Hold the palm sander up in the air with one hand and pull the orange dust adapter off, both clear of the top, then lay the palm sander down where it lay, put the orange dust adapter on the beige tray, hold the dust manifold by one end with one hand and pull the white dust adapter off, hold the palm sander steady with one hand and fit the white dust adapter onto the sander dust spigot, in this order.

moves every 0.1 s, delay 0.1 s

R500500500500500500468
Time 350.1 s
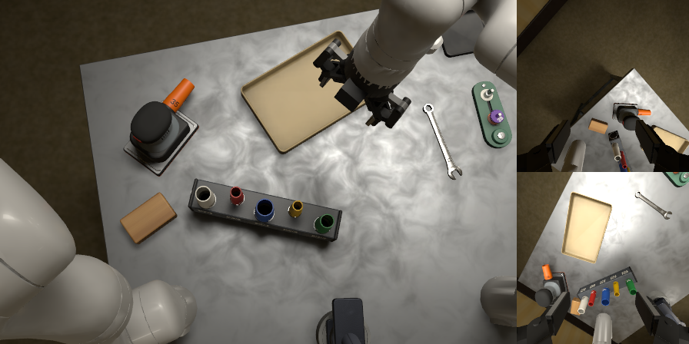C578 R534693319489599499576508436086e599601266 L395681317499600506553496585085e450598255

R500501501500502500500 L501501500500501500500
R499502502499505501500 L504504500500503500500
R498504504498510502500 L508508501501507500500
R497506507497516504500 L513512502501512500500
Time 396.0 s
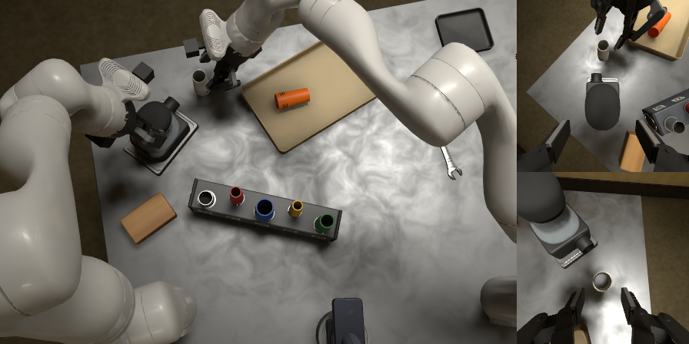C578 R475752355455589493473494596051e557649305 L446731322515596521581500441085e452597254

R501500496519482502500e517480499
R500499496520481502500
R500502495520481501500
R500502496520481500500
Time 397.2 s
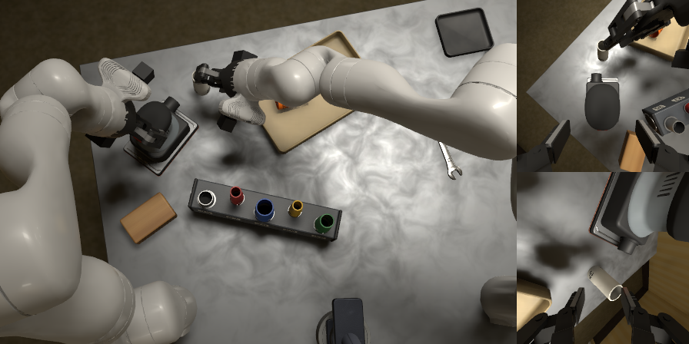C578 R476754350448580529417444506051e564633297 L446731322515597521581500441085e452597254

R500502496521484492500
R500502495522484492500
R501502496522485491500
R500503495521485490500
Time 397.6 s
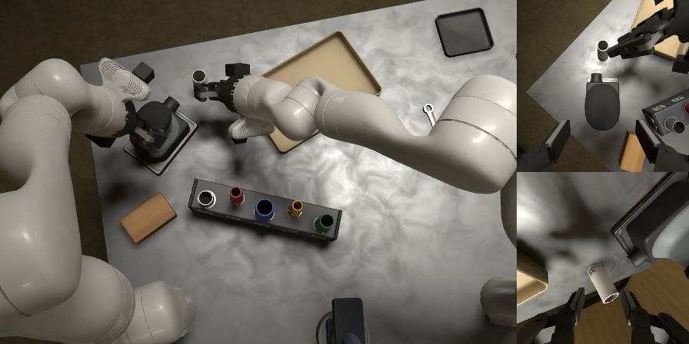C578 R476754348447574542415458468051e557632287 L447731322515597521581500441085e452597254

R500502496521486490500
R502503497519488490500
R500501496517490491500
R499500498513493493500
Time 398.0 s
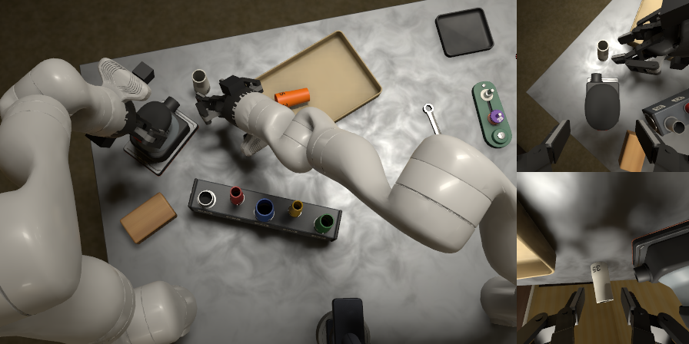C578 R477755346448568552421485440051e547635272 L447731322515597521581500441085e452597254

R500502498508496495500
hold
R500501500501500499500
R500501500
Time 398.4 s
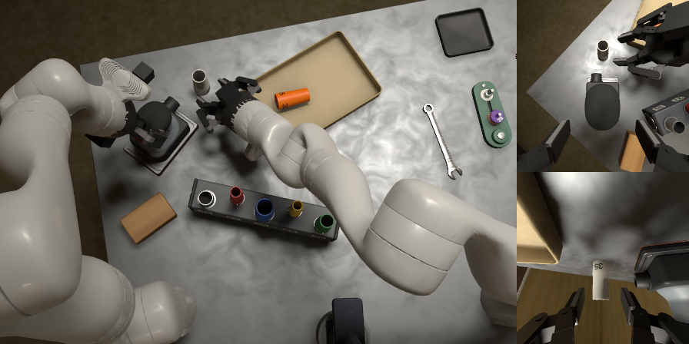C578 R476755345448564557426499433051e541639263 L447731322515597521581500441085e452597254

hold
hold
R497505505
R494511510
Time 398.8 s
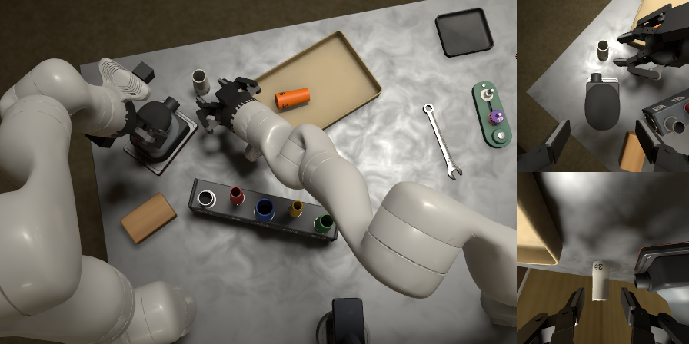C578 R476756345449564557426500433051e541639262 L446731322515597521581500441085e452597254

R493515513
R490515513
R490514512
R492512511
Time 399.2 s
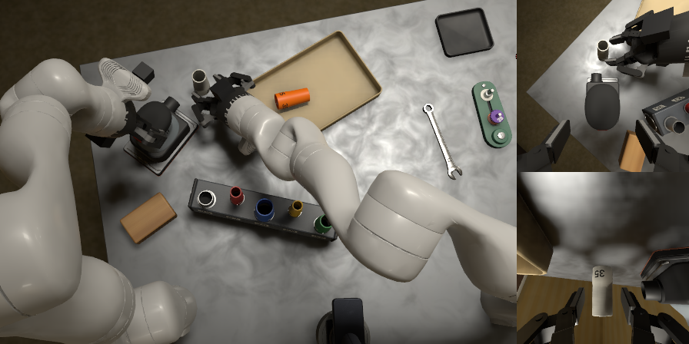C578 R473761350449564557426500433051e538645267 L447731322515597521581500441085e452597254

R493508507
R496505504500500501460
R498503503500500500460
R499501502500500500460
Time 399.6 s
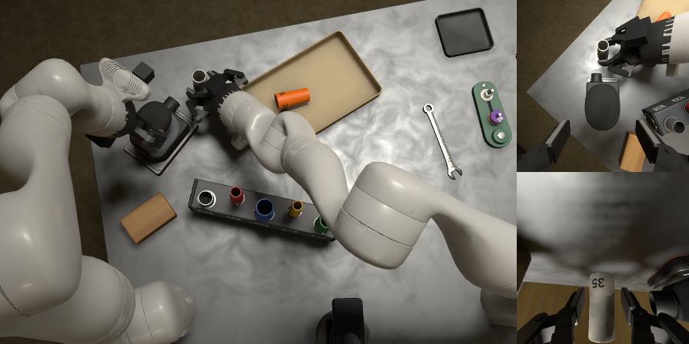C578 R470765354449564557426500433051e536650270 L447731322515597521581500441085e452597254

R499499500500500500460
R501500500500500500490
R500500500500500500490
R500500500500500500490
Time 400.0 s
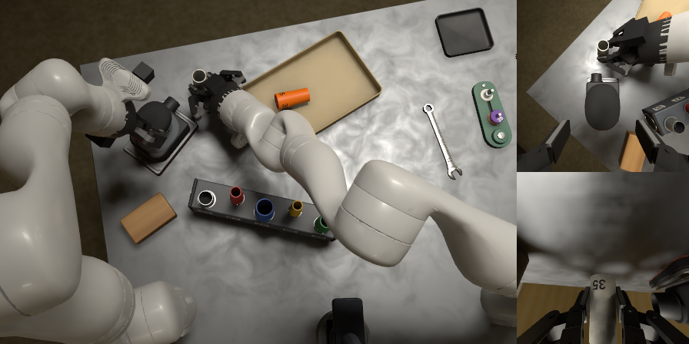C578 R470766354449564557425500433034e536650270 L446731322515597521581500441085e452597254

hold
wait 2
R500489500499500501500 L499500501
R500480500497501502500 L499500502500501500500
R498483501491502506500
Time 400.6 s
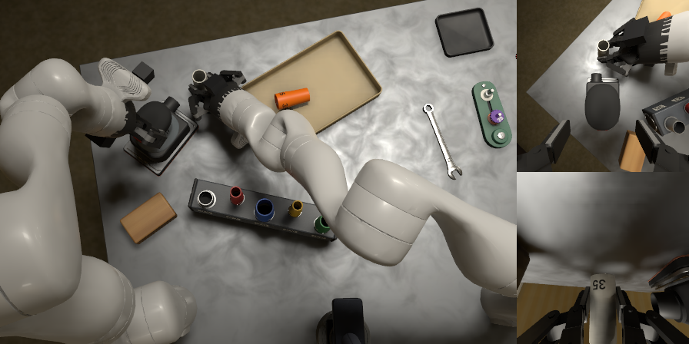C578 R470764354449564557426499433034e537649271 L446731322515597521581500441085e452597254

R499496501486503510500
R500501502483504512500
R498500501481504513500
R497499502481503512500
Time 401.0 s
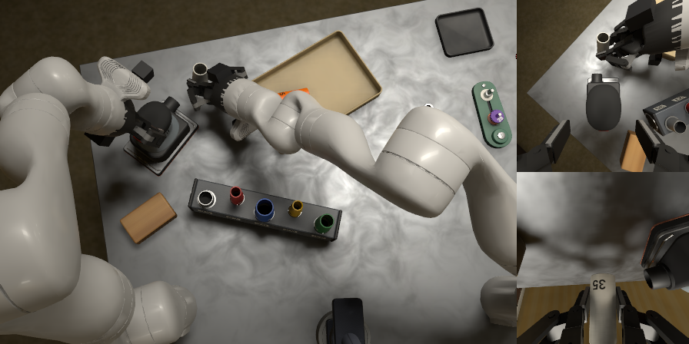C578 R469761354443567548423478440034e548642286 L446731323515597521581500441085e452597254

R498500502481503512500
R498500502480504511500
R498501502479504510500
R498500502479504509500
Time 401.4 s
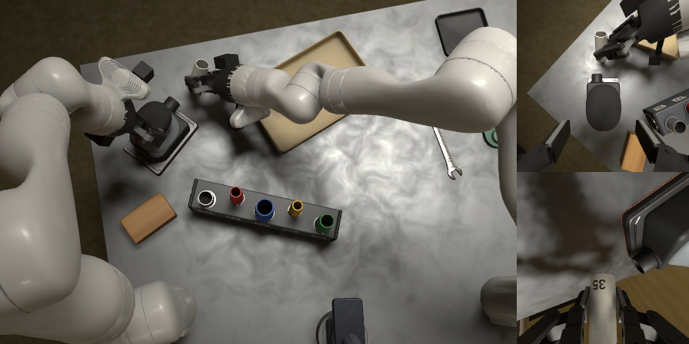C578 R468761355434568533426450455034e566645310 L446731323515597521581500441085e452597254

R499501502479504508500
R499501502478504508500
R499502503478504507500
R499502503478504506500
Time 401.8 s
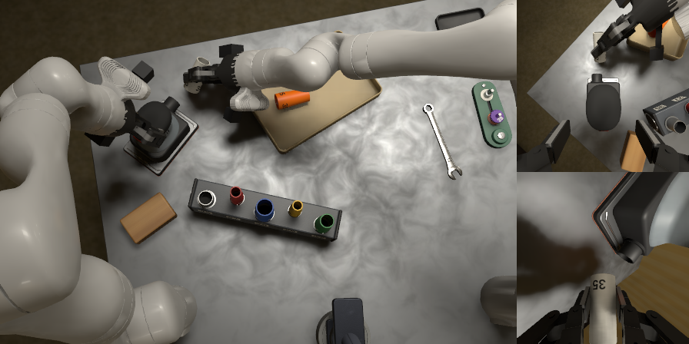C578 R467761355428568516431431480034e584656329 L446731323515597521580500441085e452597254

R499501501478504505500
R499501501478504505500
R499501502478504504500
R499502502478503502500e509533512
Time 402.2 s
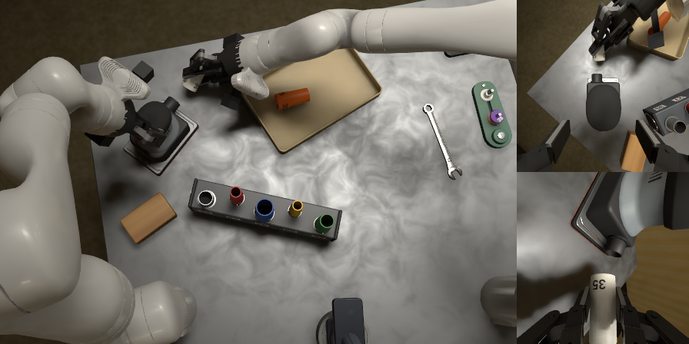C578 R467761356424564499436424509034e594670339 L446731323515597521580500441085e452597254

R499502501478503501500
R499502500480503501500
R499501501483502501500
R499500501488501500500
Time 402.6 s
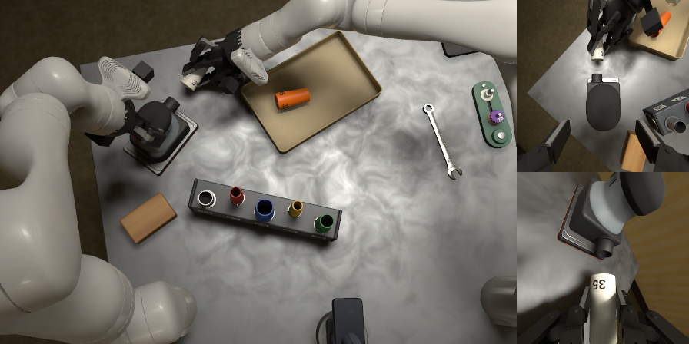C578 R466761357422560483438430536034e596683343 L446731323515597521580500441085e452597254

R499501500493501499500
hold
hold
R500500501500500500500
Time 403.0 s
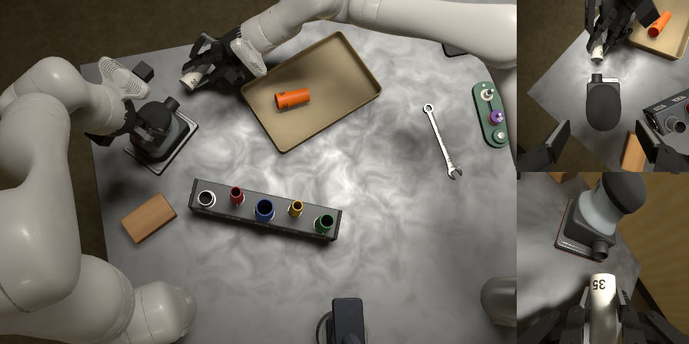C578 R466762357422558477439435546034e594687343 L446731323515597521580500441085e452597254

hold
hold
hold
hold
R499500499 L501504501
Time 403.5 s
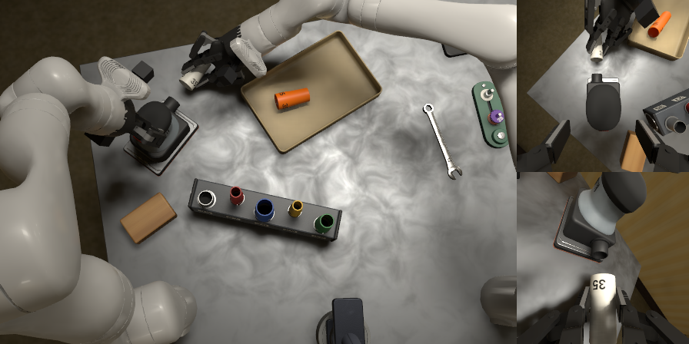C578 R466762357422558477439435546034e594687343 L446731323515597521581500441085e452597254

R498500497 L502509502499500500500
R496501494 L503516502
R494502493 L504520504
R494502492 L504522504
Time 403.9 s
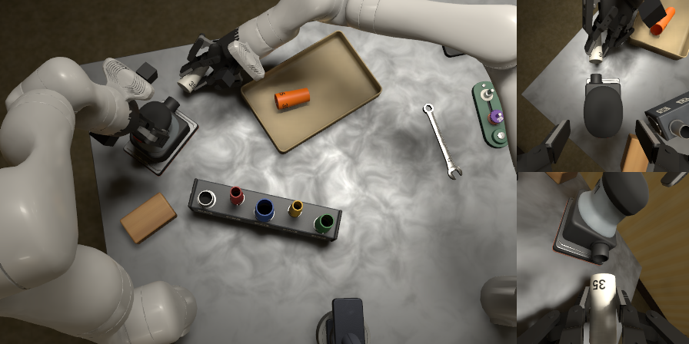C578 R465762355422558477439435546034e593687343 L447736324515597520580500441085e451598258

R494502491 L503520505
R494502491501500500500 L503518504
R494502492 L503515503
R496502495 L502511502
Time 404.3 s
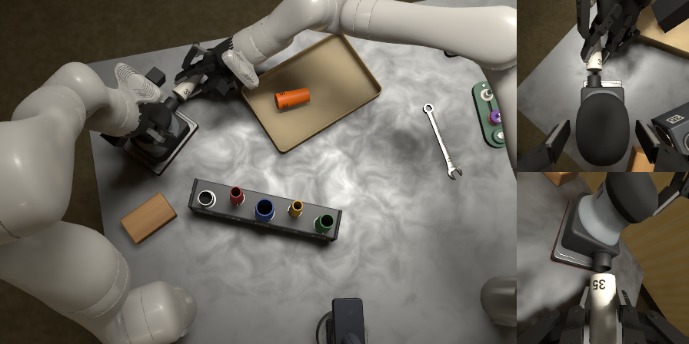C578 R462763351422558477439435545034e592686342 L449745326515597520580499441085e447601268

R498501496 L501507501500500500460
L501503501500500500460
R499500499 L500501501501500500460
L500501500500500500460
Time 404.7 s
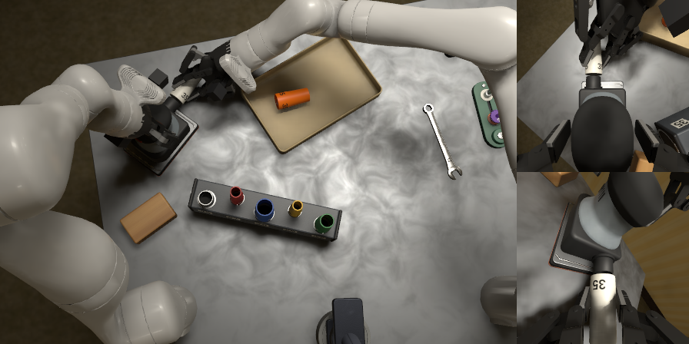C578 R461764350422558477439435545034e591686342 L449748326515597520580500441078e446602272

L500501499500500500460
L501501499500500499490
L501501499500500500490
L501501499499500500490
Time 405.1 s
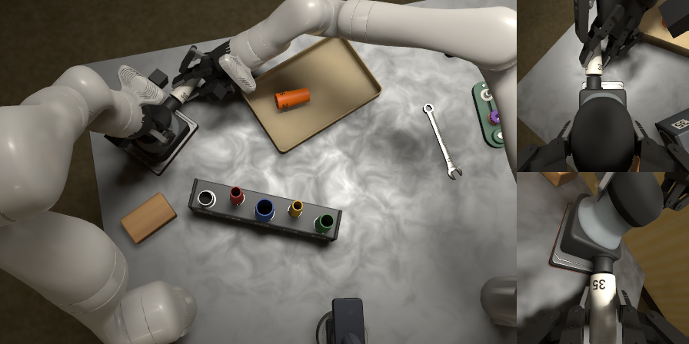C578 R461764350422558477439435545034e591686342 L449748326515597521581500441064e445602272

hold
L500501500
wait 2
R499500499
R499499498
R498499497500501500500
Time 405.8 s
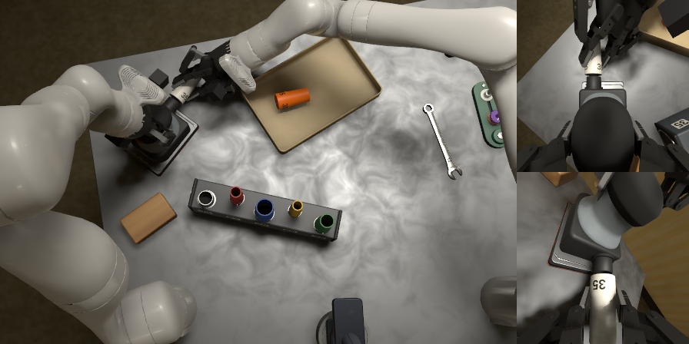C578 R461764350422558477439435545034e591686342 L449748326515597520580500441064e446602272

R498500497
R498500497
R498500496
R498500497
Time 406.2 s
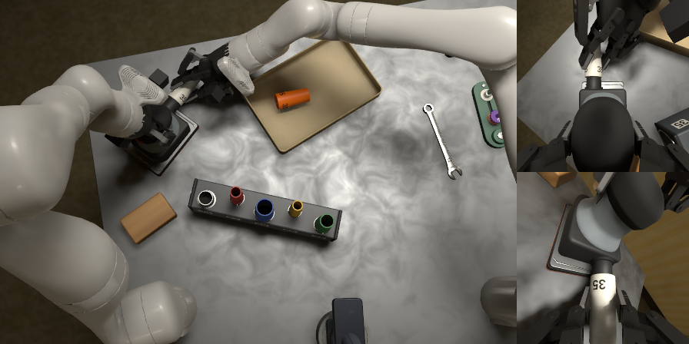C578 R460763349422558478439435546034e590685342 L449748326515597520581500441064e446602272

hold
hold
hold
hold
R499500499498500496500 L500501500
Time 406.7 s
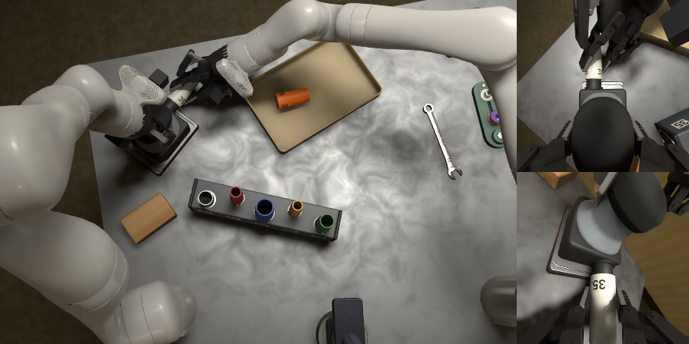C578 R460764348422558478439435546034e590685341 L449748326515597520581500441064e446602272

R499500498495499492500 L501502500
R498500497492499489500
R498500496490500488500 L501503500
R497500495491500488500
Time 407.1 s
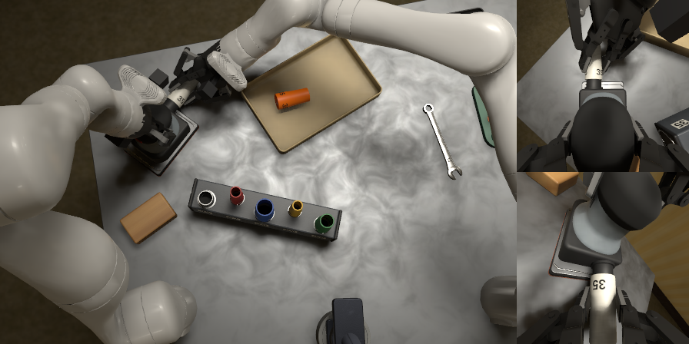C578 R459764348429565472432448551034e583683338 L449748326515597520581500441064e446602272

R496500494491499488500
R496500493494499492500 L501504500
R495500493500499500500
R495500493504499507500 L502504501
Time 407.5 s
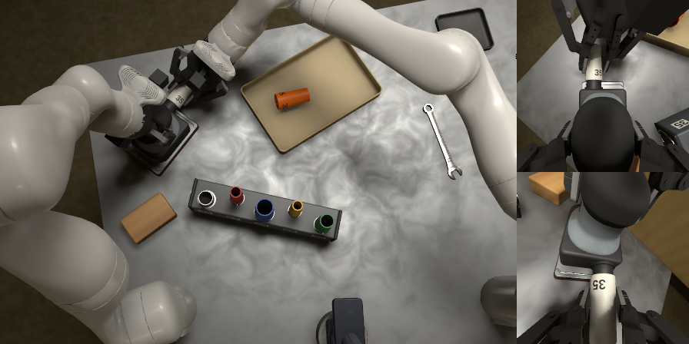C578 R459764347439571466425462555034e571686333 L449748326515597520581500441064e446602272

R495500492506499511500
R494500491508499513500
R495501490509499514500
R495500490508499513500
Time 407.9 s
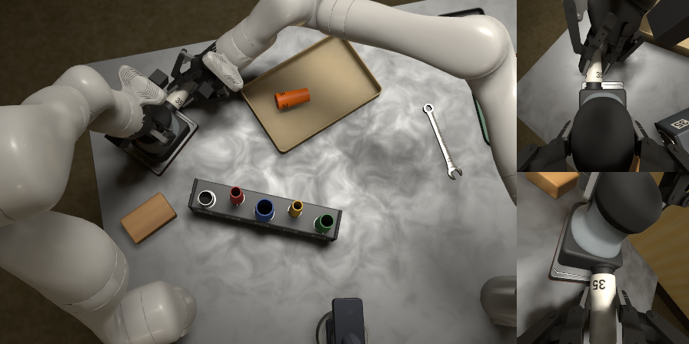C578 R458764347428564473432445549034e580682337 L449748326515597520581500441064e446602272

R496501491502499505500
R495501490496498496500 L502503502
R495501489492498490500
R494501488490499488500
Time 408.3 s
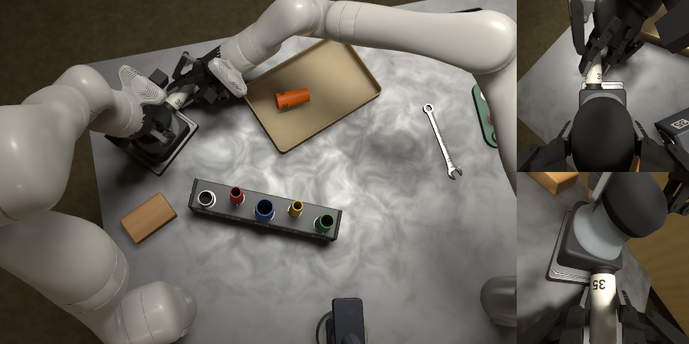C578 R458764346426562474434443548034e585683339 L449748326515597520581500441064e446602272

R494501488489499488500
R493501487490498488500
R493501487493498492500 L503503503
R493501487499499500500
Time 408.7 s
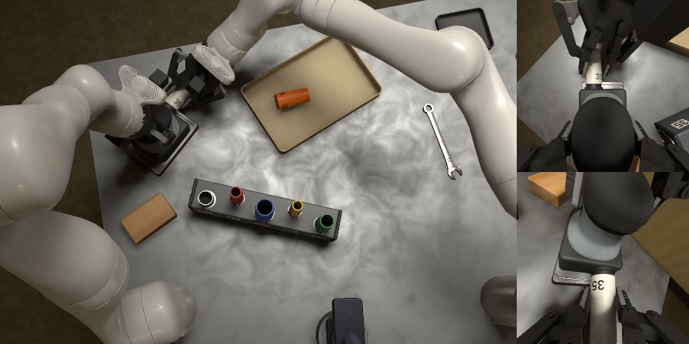C578 R458763346438571465425462554033e572684333 L449748326515597520581500441064e446602272

R492502487503499507500
R492502486506498511500
R492502486508498513500
R492502485509498514500 L503503503
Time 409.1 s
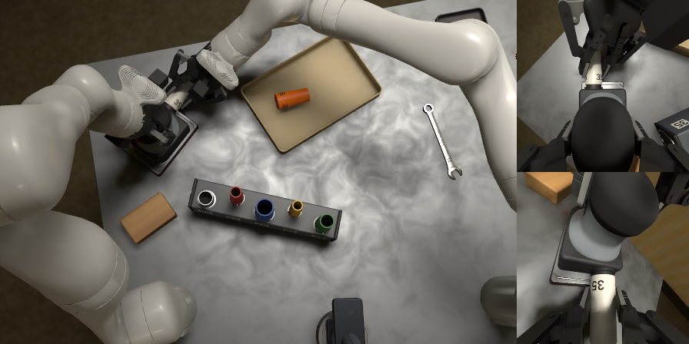C578 R458763346431566470430451552033e576682335 L449748326515597520581500441064e446602272

R492502485508498513500
R493502485502498506500
R493502485495498497500
R493502485491498491500
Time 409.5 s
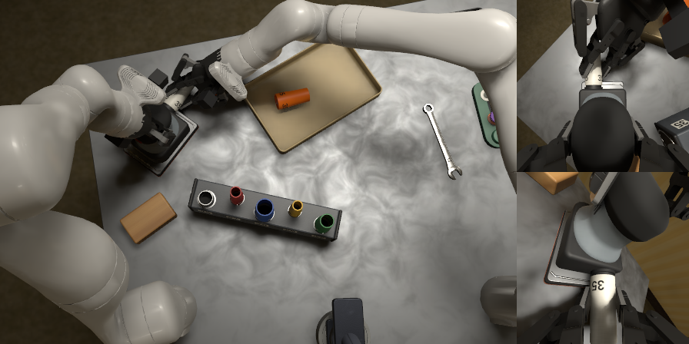C578 R458763345424560476437439547033e586682339 L449748326515597520581500441064e446602272

R492502485489498487500
R492502485489498487500 L503503503501501499500
R492502485490498489500
R493501486493499492500
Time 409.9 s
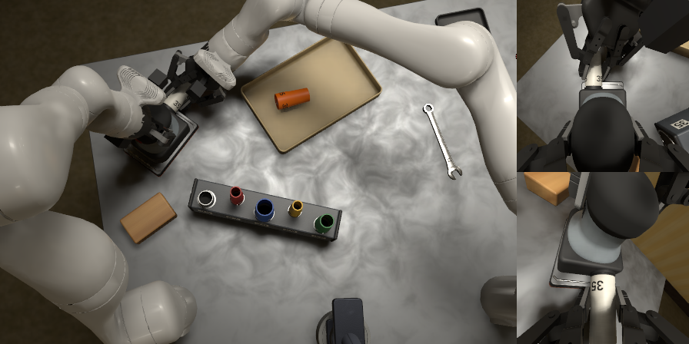C578 R457763345436569467427458554033e574682334 L449748326516597521581500441064e446602272

R493501486498499500500 L503503503500501500500
R492501486503498507500
R492501486506498511500
R492502485507498513500e526499513
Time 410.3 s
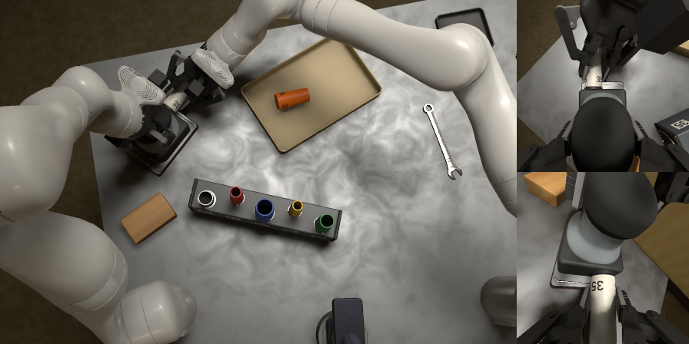C578 R457763345435569468428456553033e572682333 L449748326515597521581500441064e445602272

R493502485508498514500e528507515
R494501486508498514500
R496501491506498509500 L502503502
R499500496503499504500 L502503501
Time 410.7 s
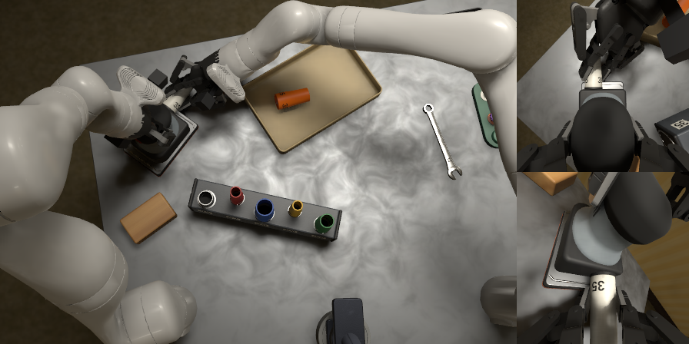C578 R457764345423559477438437547034e585682339 L449748326516597521581500441064e445602272

R501499501 L501502500
R503499505501500501500 L500502499499500500500
R503499506
L500501499
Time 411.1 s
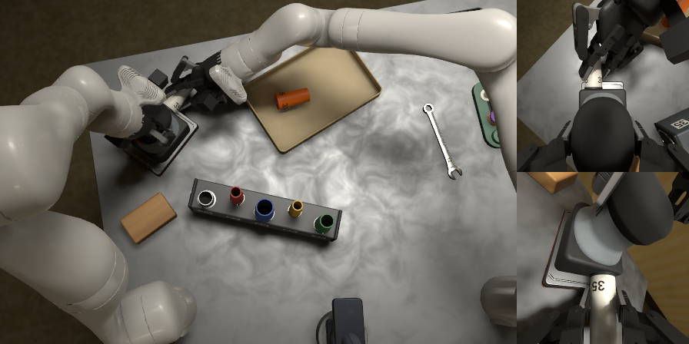C578 R457764345422558477438436546033e587684340 L449748326515597520581500441064e445602272

R502499504 L500501500500500500500
R501499502 L500500500
R501499501
hold
L500500501
hold
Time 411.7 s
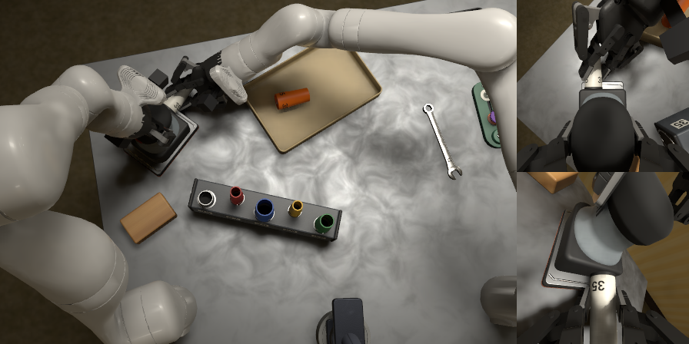C578 R457764345422558478439435546033e587683340 L449748326515597520581499441064e445602272

hold
R500500501500500500513 L500500500500500500521
hold
hold
hold
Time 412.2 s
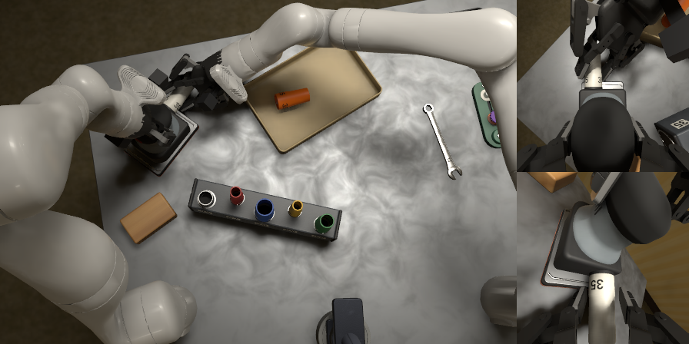C578 R457763345422558478439435546047e587683340 L449748326516597520581499441072e445603272

hold
R500500499
R504497500 L499497500
R510492502 L498490498
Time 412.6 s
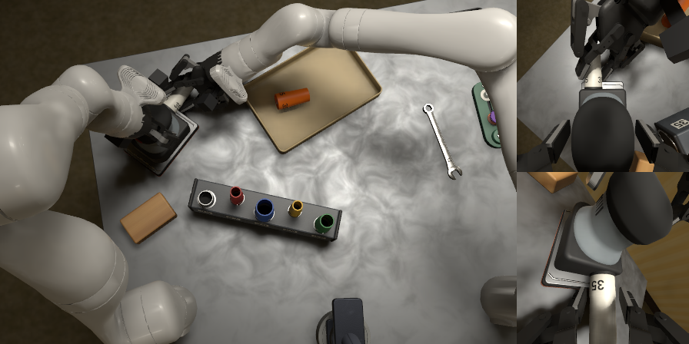C578 R457763345422558478439436546047e587683340 L449748326516597520581499441085e445603272

R517484506 L497480497
R523474506 L496469494
R526466505 L495460494
R526460503 L495455495
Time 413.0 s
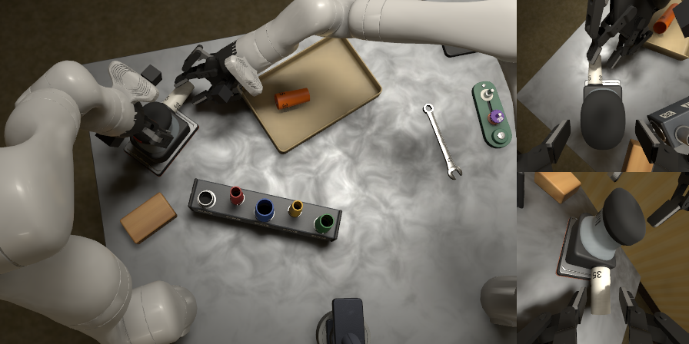C578 R466754347422558478439435546047e594677341 L448737324515597521581500441085e449599263

R525465500 L496456495
R523474501 L496462494
R517486501 L496474495
R507494500 L497489498
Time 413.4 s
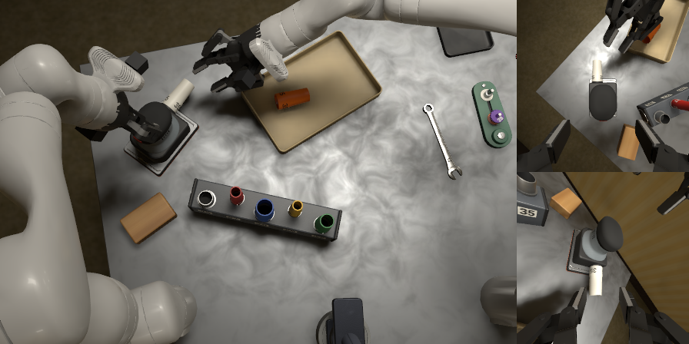C578 R476741348422559478439435546047e605664340 L446719322515597521581500441085e455596246

hold
R500501500
hold
hold
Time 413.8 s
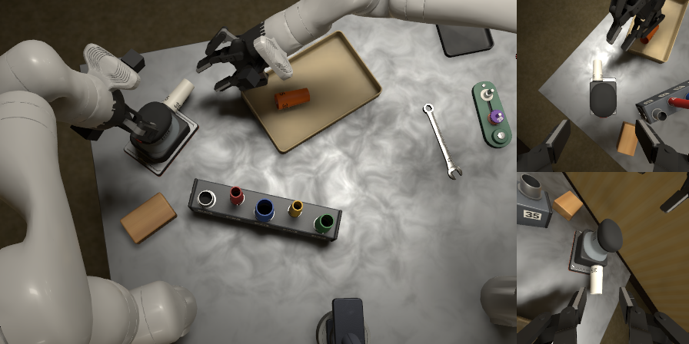C578 R477740348422558478439435545047e607662339 L445718321515597520581500441085e455596244

hold
hold
hold
hold
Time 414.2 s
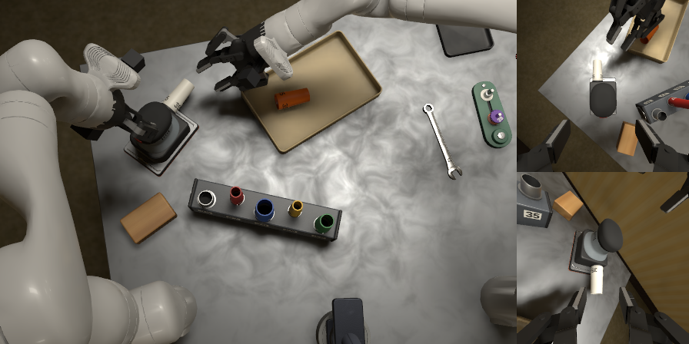C578 R477740348422558478439435545047e607662339 L445718321515597520581500441085e455596244

hold
hold
hold
hold
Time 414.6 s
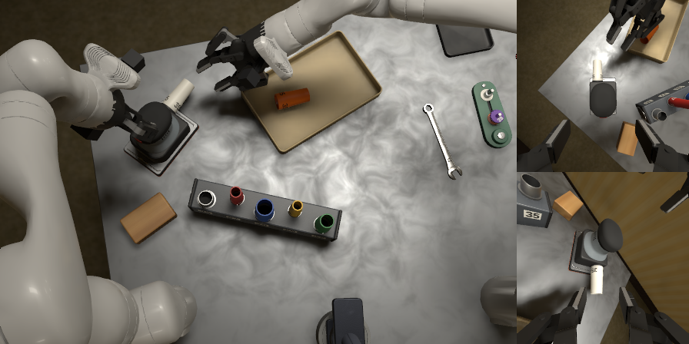C578 R477740348422558478439435545047e607662339 L445718321515597520581500441085e455596244

done
